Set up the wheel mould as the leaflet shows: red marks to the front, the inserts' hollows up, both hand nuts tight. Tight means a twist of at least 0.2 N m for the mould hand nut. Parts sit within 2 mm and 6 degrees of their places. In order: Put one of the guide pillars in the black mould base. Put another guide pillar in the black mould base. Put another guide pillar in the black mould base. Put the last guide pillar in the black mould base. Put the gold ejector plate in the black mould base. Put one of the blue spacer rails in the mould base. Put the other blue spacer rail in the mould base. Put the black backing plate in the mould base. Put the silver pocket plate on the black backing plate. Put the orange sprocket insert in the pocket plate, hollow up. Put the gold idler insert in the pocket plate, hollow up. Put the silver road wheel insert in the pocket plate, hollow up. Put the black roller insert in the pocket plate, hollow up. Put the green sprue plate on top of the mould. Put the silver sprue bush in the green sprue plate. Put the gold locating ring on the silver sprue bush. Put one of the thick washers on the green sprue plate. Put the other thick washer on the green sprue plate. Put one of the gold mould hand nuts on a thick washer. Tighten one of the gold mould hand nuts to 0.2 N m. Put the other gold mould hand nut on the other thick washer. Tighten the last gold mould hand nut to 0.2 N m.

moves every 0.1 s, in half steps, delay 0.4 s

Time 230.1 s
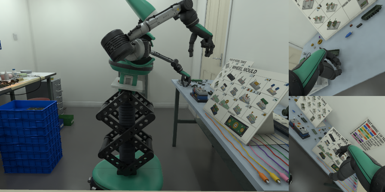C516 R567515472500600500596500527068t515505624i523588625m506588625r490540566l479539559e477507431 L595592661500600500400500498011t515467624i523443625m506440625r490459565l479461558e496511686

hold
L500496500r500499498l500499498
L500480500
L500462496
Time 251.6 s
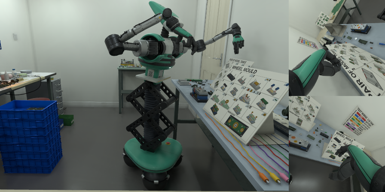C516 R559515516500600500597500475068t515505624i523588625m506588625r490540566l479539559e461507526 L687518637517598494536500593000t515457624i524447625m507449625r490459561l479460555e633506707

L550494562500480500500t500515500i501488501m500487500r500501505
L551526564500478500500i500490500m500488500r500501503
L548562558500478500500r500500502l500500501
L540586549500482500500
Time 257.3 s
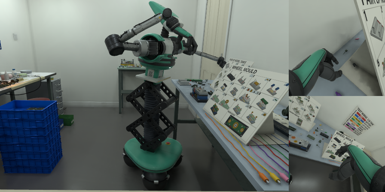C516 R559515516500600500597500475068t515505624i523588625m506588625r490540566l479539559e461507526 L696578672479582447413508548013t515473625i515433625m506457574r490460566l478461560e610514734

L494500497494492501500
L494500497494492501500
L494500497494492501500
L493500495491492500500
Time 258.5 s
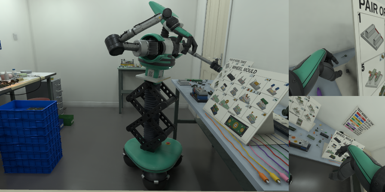C516 R559515516500600500597500475068t515505624i523588625m506588625r490540566l479539559e461507526 L691579667491569428403510523013t515473625i515433625m506457574r490460566l478461560e603514738

L499502498
L498510488
L497520477
L496524472
L495522478
L495512487
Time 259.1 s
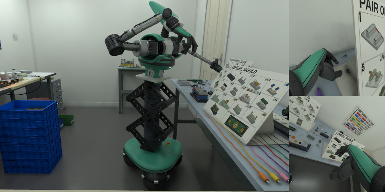C516 R559515516500600500597500475068t515505624i523588625m506588625r490540566l479539559e461507526 L690580666490569428403510523013t515473625i515433625m506457574r490460566l478461560e603514738

L498504496502500499500
hold
L500500500
hold
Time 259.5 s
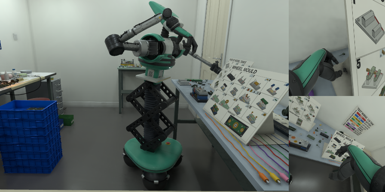C516 R559515516500600500597500475068t515505624i523588625m506588625r490540566l479539559e461507526 L689584661490569428403510523013t515473625i515433625m506457574r490460566l478461560e605517737

hold
L502498499 B499500501
hold
hold
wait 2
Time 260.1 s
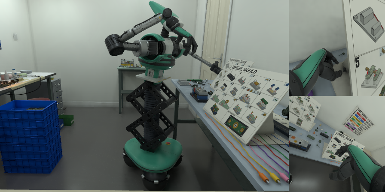C516 R559515516500600500597500475068t515505624i523588625m506588625r490540566l479539559e461507526 L689584661491570429403510523013t515473625i515433625m506457574r490460566l478461560e605517737

hold
hold
hold
hold
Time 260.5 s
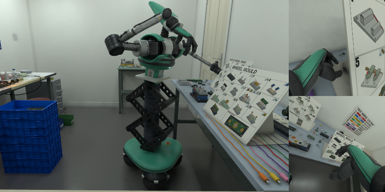C516 R559515517500600500597500476068t515505624i523588625m506588625r490540566l479539559e461507526 L689584661491570429403510523013t515473625i515433625m506457574r490460566l478461560e605516737

hold
L502500499503502501500
L502500499505504502500
L504498498507506501500
L505498497509508500500
L507500496512510501500
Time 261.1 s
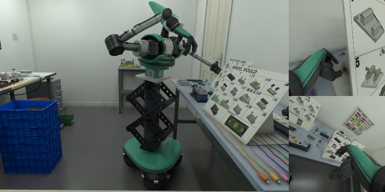C516 R559515517500600500597500476068t515505624i523588625m506588625r490540566l479539559e461507526 L689584661490570429403510523013t515473625i515433625m506457574r490460566l478461560e605516737

L507500496514512501500
L507500496513512500500
L507500496513512500500
L507500496513512500500
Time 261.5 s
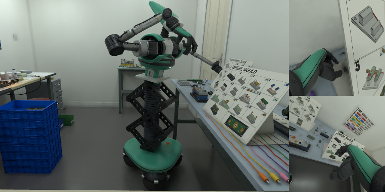C516 R559515517500600500597500476068t515505624i523588625m506588625r490540566l479539559e461507526 L690584661486575435405508530013t515473625i515433625m506457574r490460566l478461560e608515735

L506498494513510500500
L507500496513510500500e512496489
L507500496513512500500e513498486
L507500496513512500500e513500486
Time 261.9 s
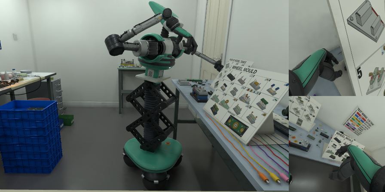C516 R559515517500600500597500476068t515505624i523588625m506588625r490540566l479539559e461507526 L692585661480581444408505539013t515473625i515433625m506457574r490460566l478461560e612512732

L506498494512512498500
L504500495512510498500
L505500497510510497500
L504500498508508498500
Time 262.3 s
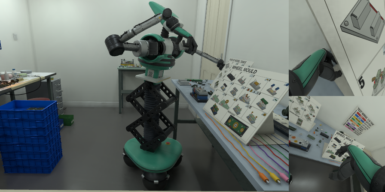C516 R559515517500600500597500476068t515505624i523588625m506588625r490540566l479539559e461507526 L693585660477586454412501547013t515473625i515433625m506457574r490460566l478461560e615512730

L502500499506506499500
L502498499
hold
hold
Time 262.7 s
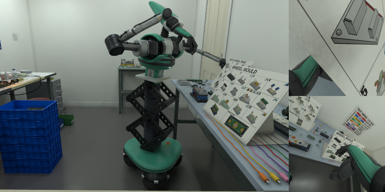C516 R559515517500600500597500476068t515505624i523588625m506588625r490540566l479539559e461507526 L694585660475589463415499553013t515473625i515433625m506457574r490460566l478461560e617511728

hold
Le495510503
hold
L498502501e495516503
Le495518503
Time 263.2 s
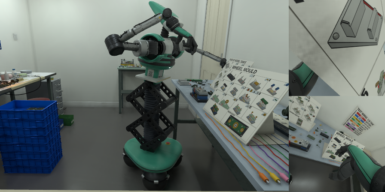C516 R559515517500600500597500476068t515505624i523588625m506588625r490540566l479539559e461507526 L694585660475590464416498554013t515473625i515433625m506457574r490460566l478461560e618510727

L498502501
Le494514501
hold
Le495512503
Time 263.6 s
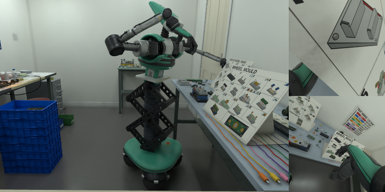C516 R559515517500600500597500476068t515505624i523588625m506588625r490540566l479539559e461507526 L694585660475590465416498554013t515473625i515433625m506457574r490460566l478461560e617514728

hold
Le495514503
hold
Le496520500
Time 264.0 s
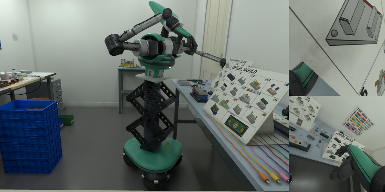C516 R559515517500600500597500476068t515505624i523588625m506588625r490540566l479539559e461507526 L694585660475590465416499554013t515473625i515433625m506457574r490460566l478461560e616516729

L500498500
Le494520501
hold
Le496520500
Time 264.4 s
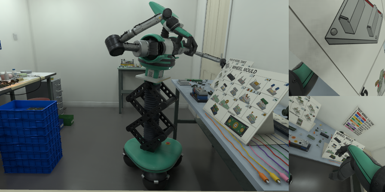C516 R559515517500600500597500476068t515505624i523588625m506588625r490540566l479539559e461507526 L694584659476590465416499555013t515473625i515433625m506457574r490460566l478461560e615519729

Le494522501
Le493526499
L499498498498500501500e492530498
Le491534496
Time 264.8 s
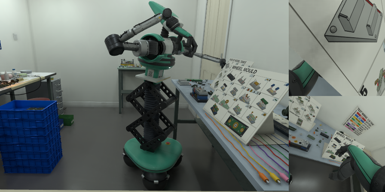C516 R559515517500600500597500476068t515505624i523588625m506588625r490540566l479539559e461507526 L694585660476590465416499555013t515473625i515433625m506457574r490460566l478461560e614522729

L498502501e490542494
Le489544492
L500502500e489550488
Le490552482
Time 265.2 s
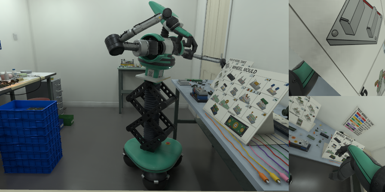C516 R559515517500600500597500476068t515505624i523588625m506588625r490540566l479539559e461506526 L694585660475590464416499555013t515473625i515433625m506457574r490460566l478461560e613529729

hold
hold
hold
L498500501496496502500e494506501
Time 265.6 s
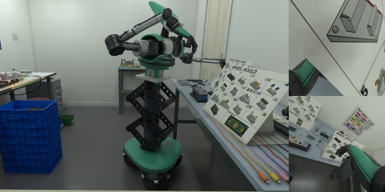C516 R559515517500600500597500476068t515505624i523588625m506588625r490540566l479539559e461507526 L694585660475590464416499555013t515473625i515433625m506457574r490460566l478461560e610539726

L495500503492492502500
L493500504489490501500
L493500504488488502500
L492500502484486504500
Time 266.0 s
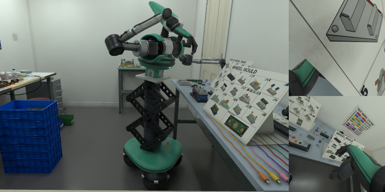C516 R559515517500600500597500476068t515505624i523588625m506588625r490540566l479539559e461507526 L694585660475590463416499554013t515473625i515433625m506457574r490460566l478461560e610541726

L490500503481484503500
L490500503480484502500
L491502505482484501500
L491502505482484501500
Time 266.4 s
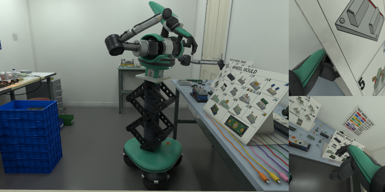C516 R559515517500600500597500476068t515505624i523588625m506588625r490540566l479539559e461507526 L693585660477585453411502546013t515473625i515433625m506457574r490460566l478461560e606542728

L488502504482484501500
L490502503484486500500
L492502502486488499500
L494500501488492499500
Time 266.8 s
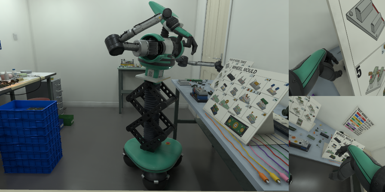C516 R559515517500600500597500476068t515505624i523588625m506588625r490540566l479539559e461507526 L691585660483577439406506534013t515473625i515433625m506457574r490460566l478461560e599545731

L495500503493494499500
hold
L498502501498500501500
L500500500
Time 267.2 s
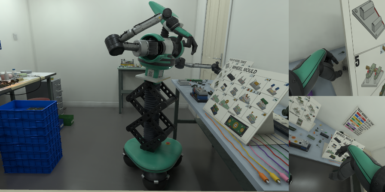C516 R559515517500600500597500476068t515505624i523588625m506588625r490540566l479539559e461507526 L689585660489570430404510524013t515473625i515433625m506457574r490460566l478461560e593549731

hold
hold
hold
hold
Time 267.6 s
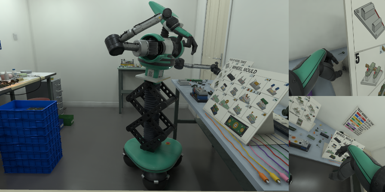C516 R559515517500600500597500476068t515505624i523588625m506588625r490540566l479539559e461507526 L689585661490569428403510523013t515473625i515433625m506457574r490460566l478461560e592550731

L500510487
L502520474
L503524471
L502520474
L500516479
L500512487
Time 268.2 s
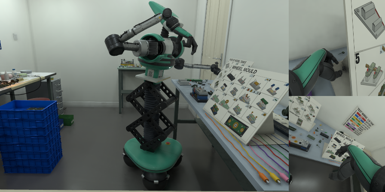C516 R559515517500600500597500476068t515505624i523588625m506588625r490540566l479539559e461507526 L689586659490569428403510523013t515473625i515433625m506457574r490460566l478461560e593551730

L499510489
L497510490
Lt499501500
L498508496502500499500
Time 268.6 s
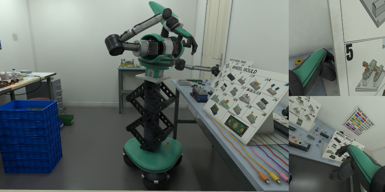C516 R559515517500600500597500476068t515505624i523588625m506588625r490540566l479539559e461507526 L689590654490569428403510523013t515473625i515433625m506457574r490460566l478461560e594553728

hold
Lt497503500
L499506498t496503500
hold
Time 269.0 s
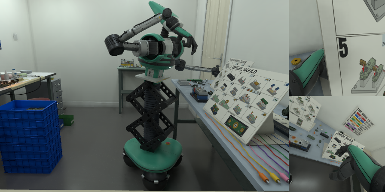C516 R559515517500600500597500476068t515505624i523588625m506588625r490540566l479539559e461507526 L689591652490569428403510523011t517471624i515433625m506457574r490460566l478461560e594553727

Lt495503500
L499506498500500500500t495503501
Lt494504501
Lt497500500i501502500
Lt498494499i501507499m500500498r500500498l501500498
Lt499490497i502511497m500500497r500500497
Lt498489497i501510497m500500497l501500497
Lt498492498m500500497r500500497l501500497
L500502500m500500497r500500497
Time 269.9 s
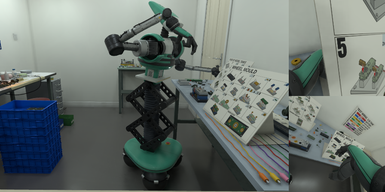C516 R559515517500600500597500476068t515505624i523588625m506588625r490540566l479539559e461507526 L689591652491569428403511523012t517472624i515434625m506457574r490460566l478461560e594553727

Lm500500497r500500497l500500498
Li501506499m500500497r500500497l500500498
Lm500500497l500500498
L500496504t498493498m500500497r500499497l500499498
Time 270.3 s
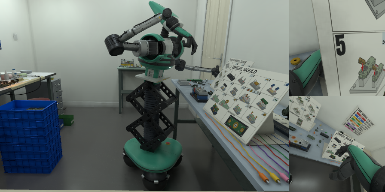C516 R559515517500600500597500476068t515505624i523588625m506588625r490540566l479539559e461507526 L689592652491569429403511523002t518466623i516441623m506457570r490460562l479461556e594553727

L500490509i501507498m500500497l500499498
L501482515t499494499i501506499
L502476521t500498500i500502500m500499498r499499499l500499499
L504472528t500498500i499501500m500499500r499498500l500499500
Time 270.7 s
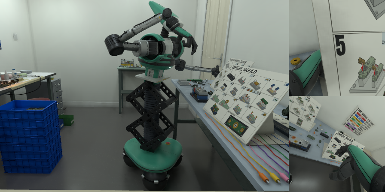C516 R559515517500600500597500476068t515505624i523588625m506588625r490540566l479539559e461507526 L689592652491569429403511523002t518466623i516441624m506457566r491460559l479461554e594553728

L504470532i500501499m500499502r499499501l500500501
L503466535t501496499i500503499r500500502
L504466537m500500502e496482514
L505468534l500500501e497484511
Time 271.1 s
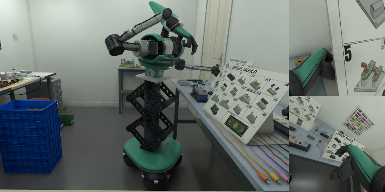C516 R559515517500600500597500476068t515505624i523588625m506588625r490540566l479539559e461507526 L689588656491569429403511523003t516467624i516441625m506456563r490459557l479459552e593551729

L505474529m500500501e498490508
L502486517e497496504
L501496506e498500501
Le498500501
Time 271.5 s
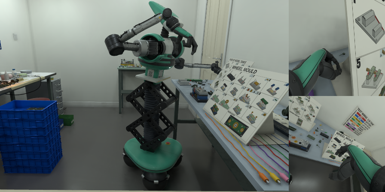C516 R559515517500600500597500476068t515505624i523588625m506588625r490540566l479539559e461507526 L690581663491570429403511523003t516466624i516440625m506456566r490458559l478459553e592548732

hold
hold
hold
hold
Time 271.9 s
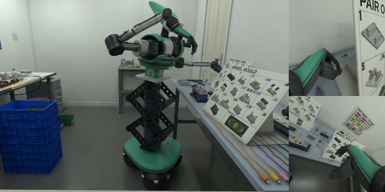C516 R559515517500600500597500476068t515505624i523588625m506588625r490540566l479539559e461507526 L691578666491570429403511523003t517466624i516440625m506456566r490458559l478459554e592548733

L500480500
L500456500
L500432500
L500416500
L498404501e508466514
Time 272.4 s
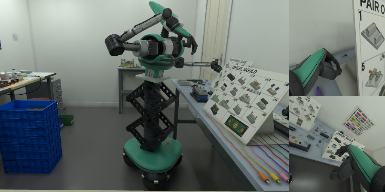C516 R559515517500600500597500476068t515505624i523588625m506588625r490540566l479539559e461507526 L691578666491569429403510523003t517466624i516440625m506456566r490458559l478459554e592547733

L500396500t501496499i500505499l501500500e511464512
L500392500498500501500t502495499i501506498e516464509
L500392500t501493499i501507498m500500498r500499498l500500499e519466506
L500394500t501492498i501508498l500499498e521464505
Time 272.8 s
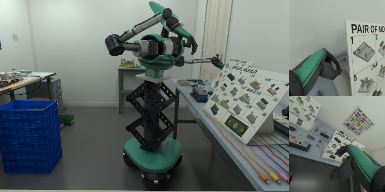C516 R559515517500600500597500476068t515505624i523588625m506588625r490540566l479539559e461507526 L691563666491570429403511523003t517466624i516440625m506456566r490458559l478459554e593541736

L499390498t501493498i501506498m500499497r500499498
L493394490502502499500t500497499i500503499m500500499
L484406479508502498500m500500501r500500501l501501501
L466456455517504498500t500496499i500504499
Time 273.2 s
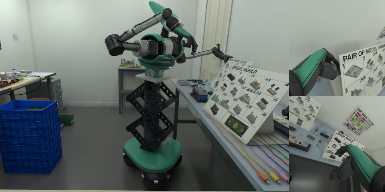C516 R559515517500600500597500476068t515505624i523588625m506588625r490540566l479539559e461507526 L691540667491569429403510523003t517466624i516441625m506456565r490458558l478459553e597534737

L453508434524506498500i500503499m500500502
L450544429526508497500r500501501l500500501
L451560431526508497500t500495499i500505499
L450568434525506496500t500494498i501506498m500500499r500500499l500500499
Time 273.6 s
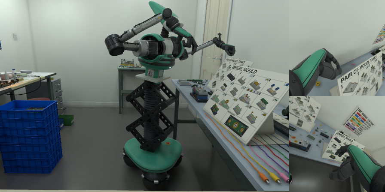C516 R559515517500600500597500476068t515505624i523588625m506588625r490540566l479539559e461507526 L688520663491573432404511524003t517466624i516441625m506455564r490457557l479459552e602526737

L451570435525506496500t500497499i500503499l500500499
L453570434525508496500m500500501r500499500
L448594428524508503500t498495498i500503499m500500501l500500501
L444620421524508507500t498493498i500503499
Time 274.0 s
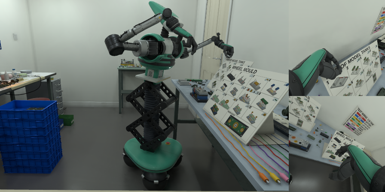C516 R559515517500600500597500476068t515505624i523588625m506588625r490540566l479539559e461507526 L677530649489584448405507531003t517466624i516441625m506456566r490458559l478459553e602524737

L517504502497500504500t499492498i501504499m500500499r500500499l501500500 B500500500
L517504502m500500498r500500498l500499499
hold
hold
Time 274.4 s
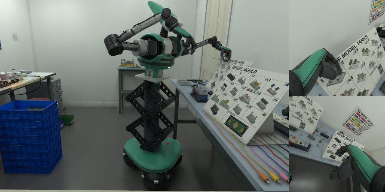C516 R558515517501600500597499476068t515505624i523588625m506588625r490540566l479539559e461506526 L669534640498593463407512536003t517467624i516442624m506456566r490457559l478459553e606516737

hold
L501504502i500506498l501500499
Lt500491497i501508497m500499499r500500499 B497499500
Lt500490497i501509497 B487497500
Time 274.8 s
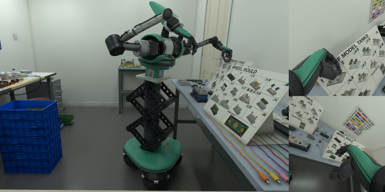C516 R560515517500600500597500476068t515505624i523588625m506588625r490540566l479539559e461507526 L672534640498593463408513536003t516467624i516443625m507456564r490457557l478458552e606517736

L499502503i502510497 B474494500
Lt501490497 B461490500
Lt501493498i501506498 B451487500
Lt500496499i500503499m500501501r500500501l500500501 B445486500
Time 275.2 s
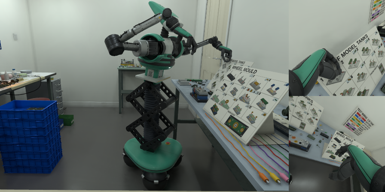C516 R559515517500600500597500476068t515505624i523588625m506588625r490540566l479539559e459507527 L671534640497592462407512536003t516466624i516442625m507455563r490457556l478458551e603517737

Lm500501502r500500502 B442485500
Lm500501503r500501502l500501502 B443485500
B447486500
B455488500
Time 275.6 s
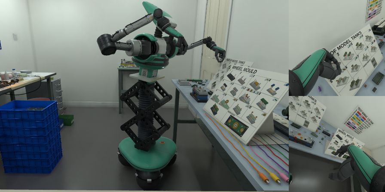C516 R540515522500600500597500476068t515505624i523588625m506588625r490540566l479539559e439507532 L652535645497592462407512536003t516466624i516442625m507455563r490457556l478458551e583517742

B465491500
B479495500
hold
hold
